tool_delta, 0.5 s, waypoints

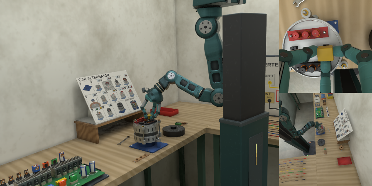R 35 392 1449, -25 96 12, 95 22 21, 20, tips 0 -23 152, 18 11 150, -9 5 148. Base. Camera 552, -1 18 98, 100 6 0

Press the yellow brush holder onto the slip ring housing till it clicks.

R503495520500499500485t500528484i468482478m523487481 B500500500
